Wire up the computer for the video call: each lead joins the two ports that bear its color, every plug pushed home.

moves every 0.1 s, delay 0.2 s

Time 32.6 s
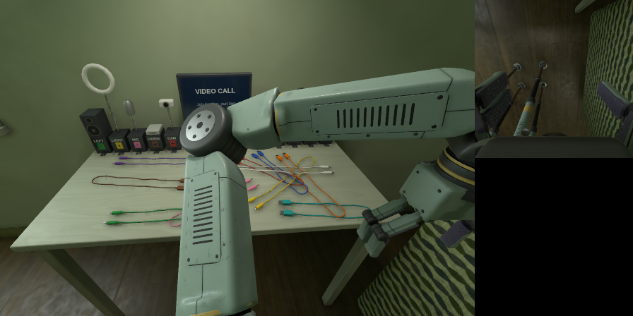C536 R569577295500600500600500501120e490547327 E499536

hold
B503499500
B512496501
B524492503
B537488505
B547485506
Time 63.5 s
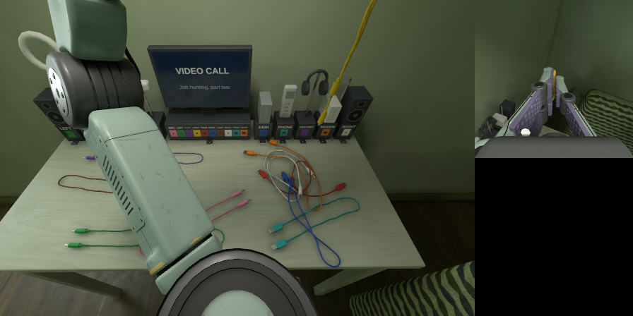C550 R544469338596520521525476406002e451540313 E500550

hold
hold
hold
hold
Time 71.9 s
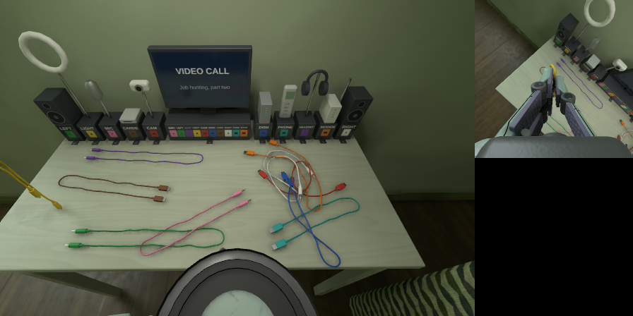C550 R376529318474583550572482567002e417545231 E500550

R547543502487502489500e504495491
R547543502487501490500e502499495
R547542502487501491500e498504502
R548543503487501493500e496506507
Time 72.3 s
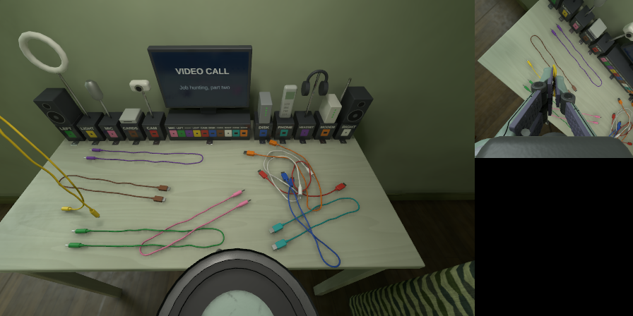C550 R394548319488593535570483569002e418545227 E500550

R547542503488501495500e496505509
R548543503488500496500e497503510
R547542502488500497500e497502513
R547542502490500498500e496504514
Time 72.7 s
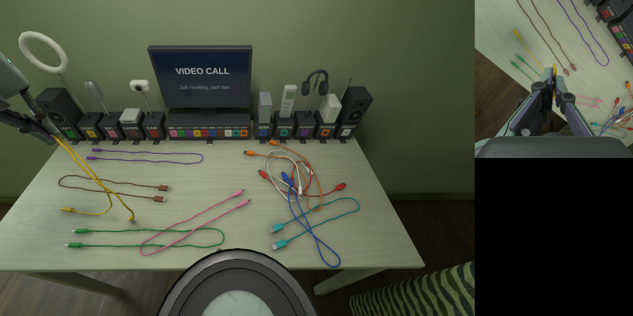C550 R414566320498599517569489571002e417547229 E500550

R547542502492500499500e496504514
R548544502495500500500e496505513
R547543501e496508512
R548544501e495510513
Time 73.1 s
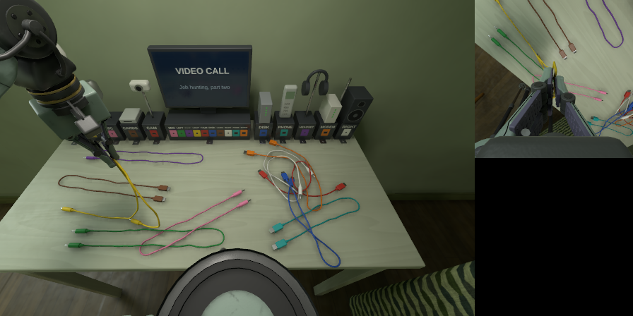C550 R434584320500600502569499573002e415548234 E500550

R546542501500500499500e495510517
R547543501
R547544501e494518529
R546543501
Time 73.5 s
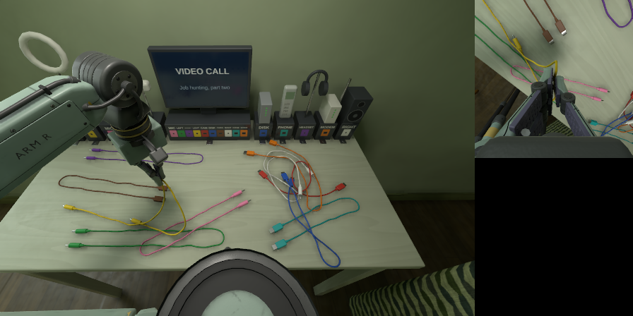C550 R454603321499600500569501573002e414551241 E500550

R545545500
R534544500
R522543500
R510532501
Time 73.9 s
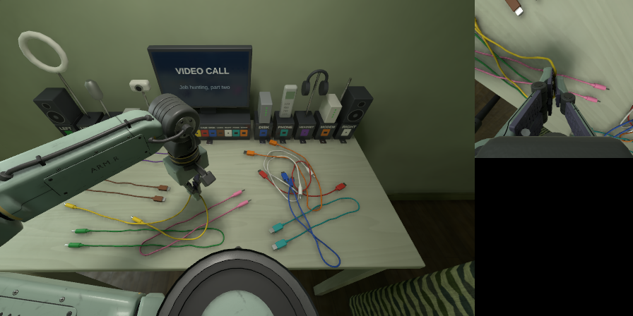C550 R474622321499600499569501573002e412558255 E500550

R503521500
R500508500
hold
hold
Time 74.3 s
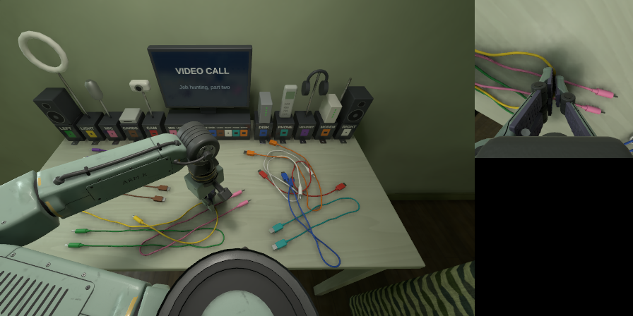C550 R480636321500600500569500573002e412564262 E500550

hold
R500500500500500500510
hold
hold
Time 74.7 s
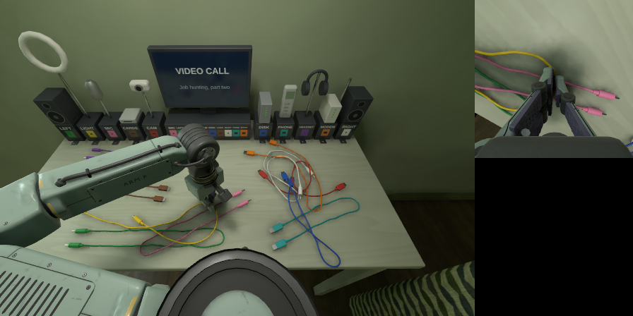C550 R480637321500600500569500573002e412565262 E500550

hold
R500499500
R499493500e501492498
R500483500500501500526
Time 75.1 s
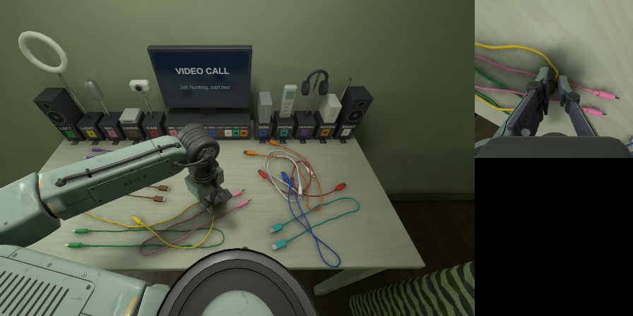C550 R480637321500600500569500573012e412565262 E500550

R501467500500502500500
R503453500500504500500
R511445501500508500500
R523448501500512500500e509476517
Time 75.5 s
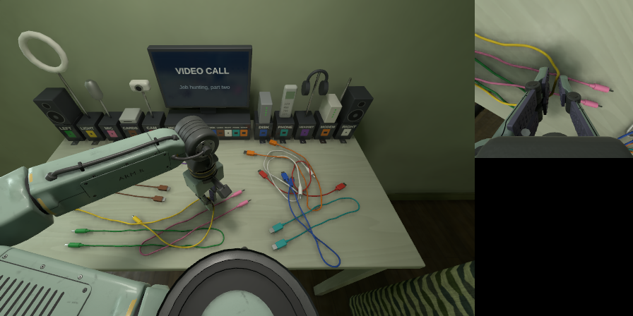C550 R480629321500600500570500572017e412560261 E500550

R539472502499514500500e514479536
R554496502499516500500e519486554
R561513503499517500500e525493564
R563518503500518499500
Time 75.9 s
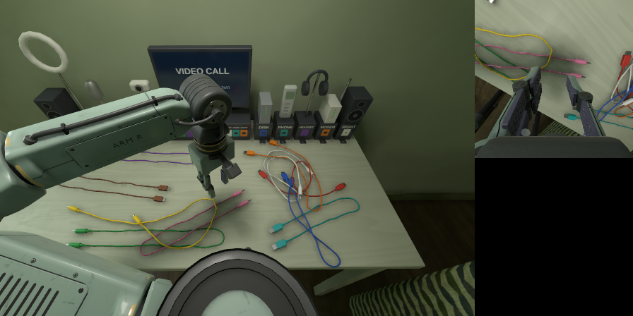C550 R489610321500600500580500560038e416551268 E500550

R562520502500517499500
R560520502500516499500
R557519502501513499500e545502553
R551517502501510499500e544501544
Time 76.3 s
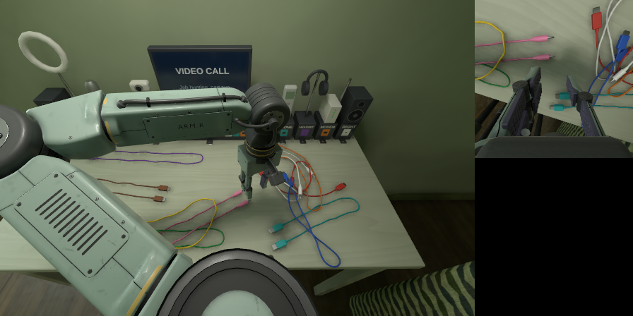C550 R515616322500600499592501538038e429549296 E500550

R539513501500507499500
R524508502
R511504501
R503501500501500500500
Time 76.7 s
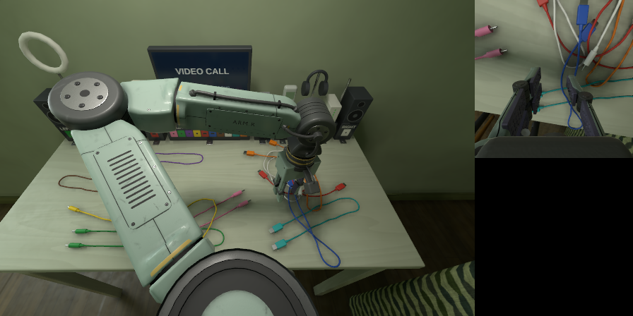C550 R536624323499600500597501523038e447550315 E500550

R500500500
hold
hold
hold
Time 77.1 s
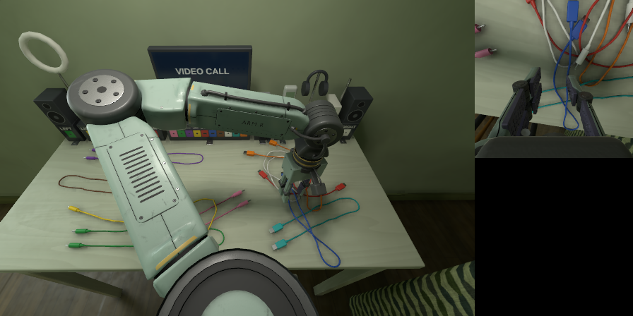C550 R539625323500600500597500523038e450551317 E500550

R500506497500501500476
R501513493
R503522489500502500500
R503527487500503499500
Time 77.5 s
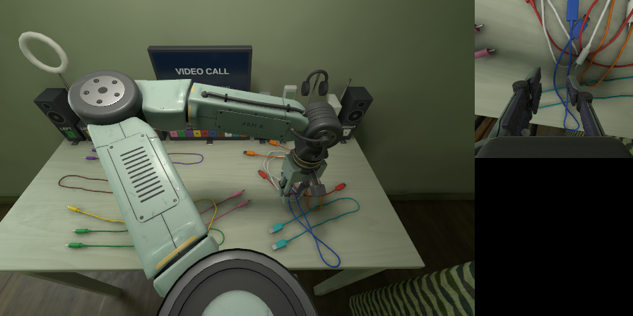C550 R539626322500600500598500522037e450551318 E500550

R502526491e504510505
R501521496
R500513499
R500508499499500500486
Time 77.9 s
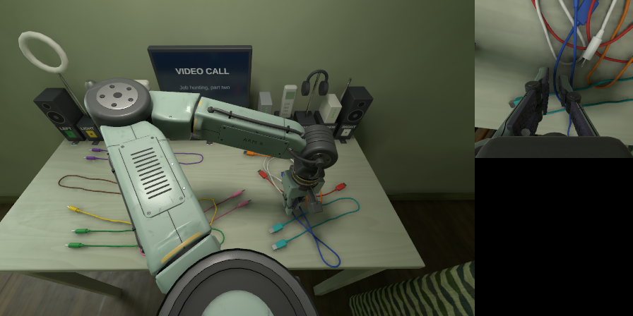C550 R540637318500600500598500519014e451555320 E500550

hold
hold
hold
hold
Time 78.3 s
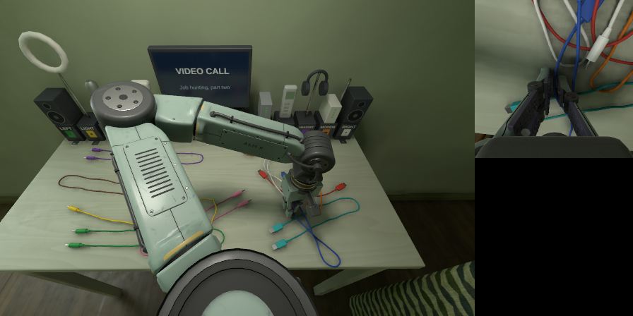C550 R540639318500600499598500519006e452557321 E500550

hold
hold
hold
hold
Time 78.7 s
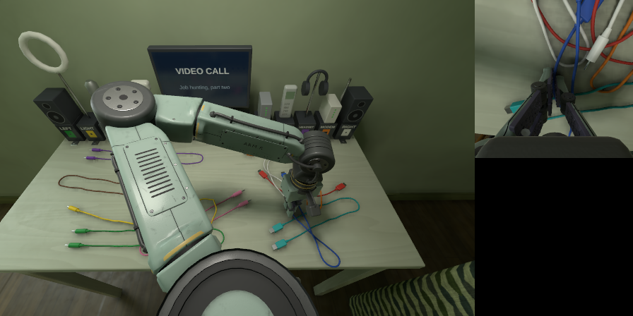C550 R540639318500600499598500519002e452557321 E500550

hold
R500492500
R500482501
R502465502
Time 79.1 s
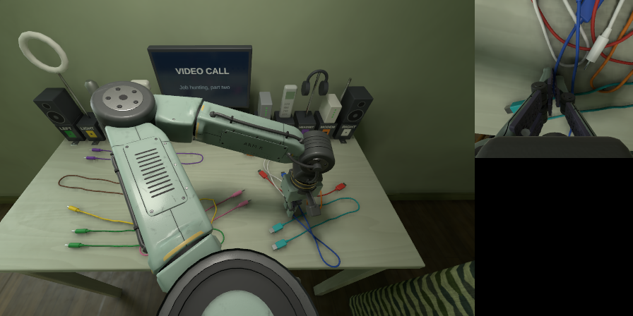C550 R540639318500600499598500519002e452557321 E500550

R504450504e501476492
R508439506e504479495
R510433508e506489500
R509432507e509488501
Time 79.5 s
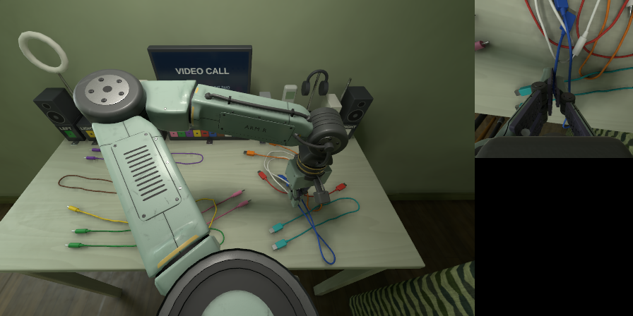C550 R541622319500600500598500519002e451551318 E500550

R506431505e509479497
R504429503501500498500e505476492
R502429502501500495500e499480489
R499430501501500489500e490489487
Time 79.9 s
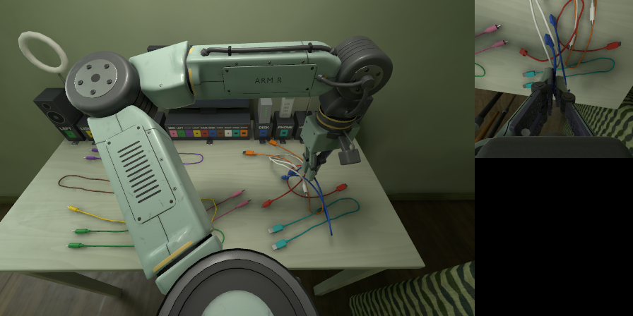C550 R544593322501600500598499519002e454544317 E500550

R497430500502500484500e484496486
R497432500502500481500e482501487
R497431500502500479500e484503489
R497432501502500478500e486505491
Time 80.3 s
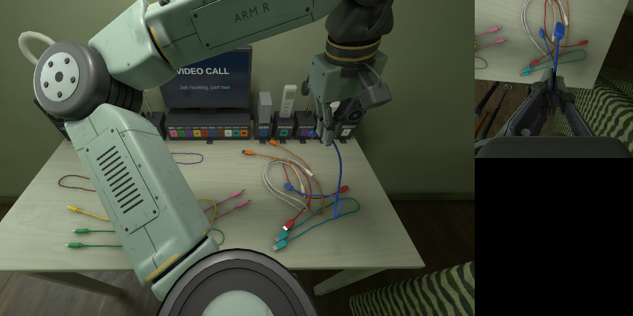C550 R544563322519598503596481519002e450539312 E500550

R497433501503500477500e489505493
R497431500503500475500e491505495
R497433500503500476500e494504497
R497431501503500475500e496504499
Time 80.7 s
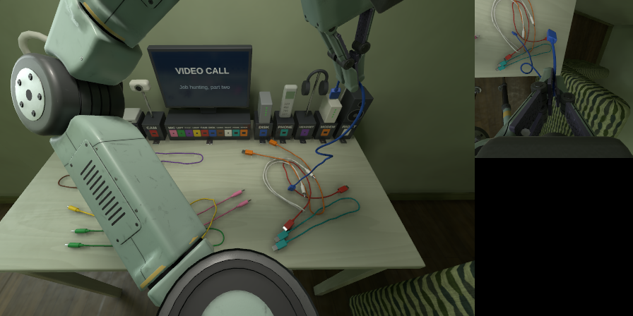C550 R543534322549587506585451517002e445539308 E500550

R497434501503500475500e498503500
R498438501503500476500e499502501
R498444501502500478500e500501501
R499458501502500484500e501501501
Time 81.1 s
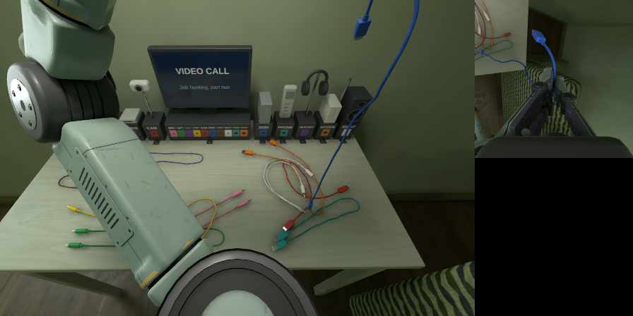C550 R541506322576564509563423514002e443540307 E500550

R500473501501499489500
R501487501
R500496501500500498500
hold
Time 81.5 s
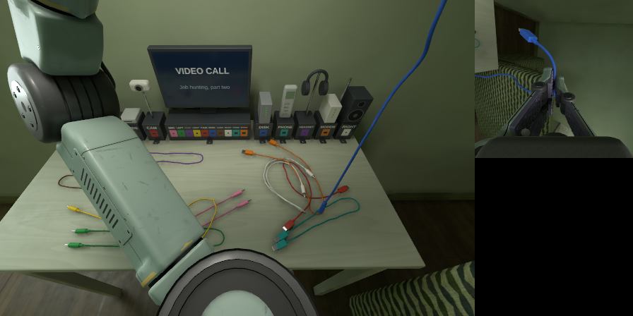C550 R541490322587547511546412513002e443540307 E500550

hold
hold
hold
hold
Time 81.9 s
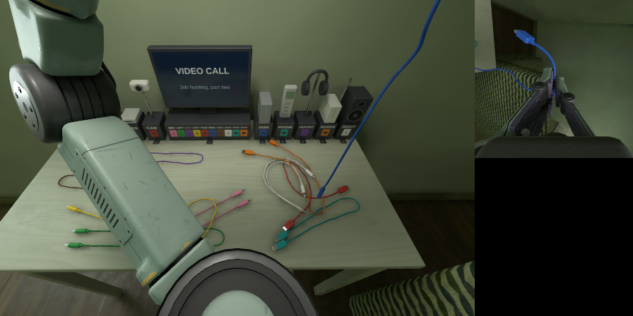C550 R541490322588547511545412513002e444540307 E500550

hold
hold
hold
hold
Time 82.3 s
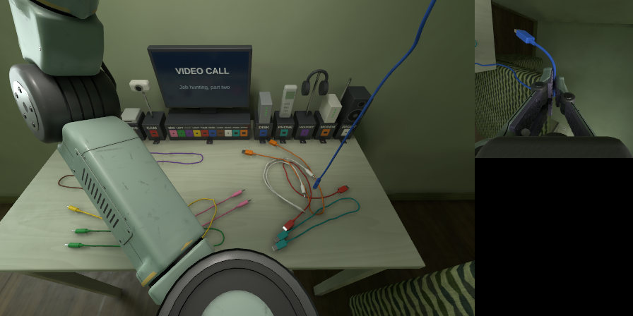C550 R541490322588547511545412513002e444540307 E500550

hold
hold
hold
hold
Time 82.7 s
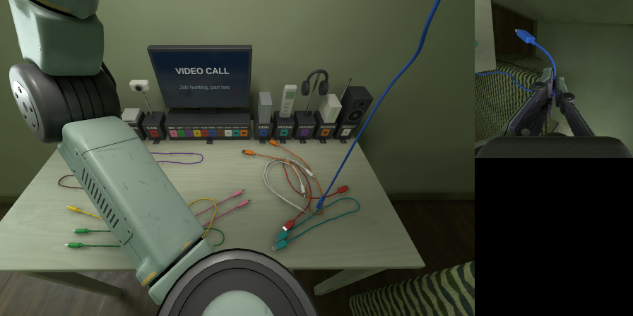C550 R541490322588547511545412513002e444540307 E500550

hold
hold
hold
hold
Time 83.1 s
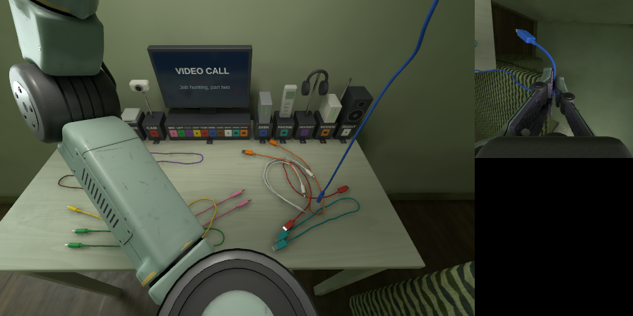C550 R541490322588547511545412513002e444540307 E500550

hold
hold
hold
hold
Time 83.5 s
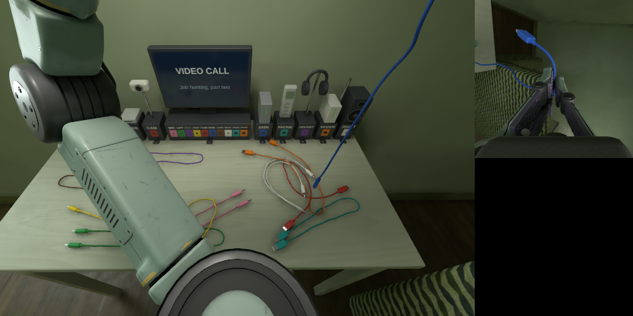C550 R541490322588547511545412513002e444540307 E500550

hold
hold
hold
hold
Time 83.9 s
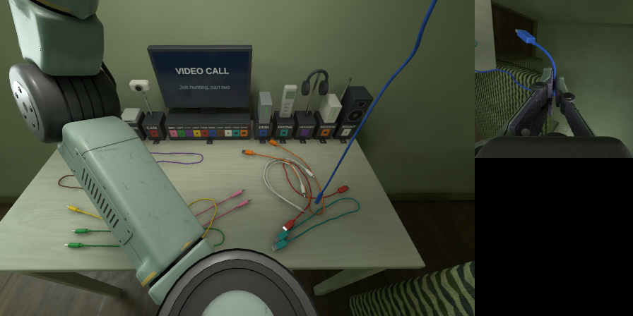C550 R541490322588547511545412513002e444540307 E500550

hold
hold
hold
hold
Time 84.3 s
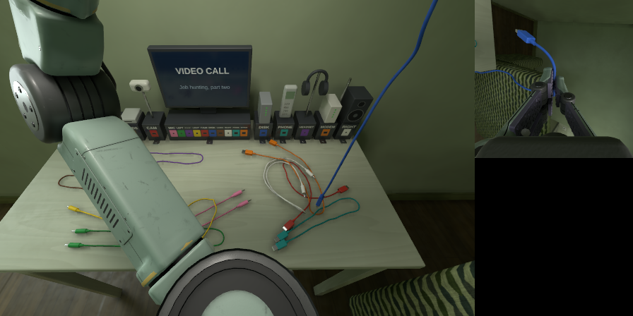C550 R541490322588547511545412513002e444540307 E500550

hold
hold
hold
hold
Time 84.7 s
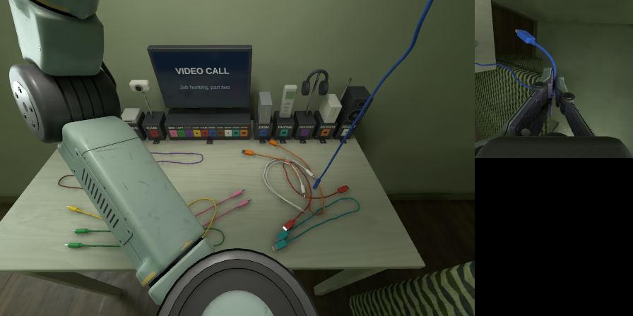C550 R541490322588547511545412513002e444540307 E500550

hold
hold
hold
hold
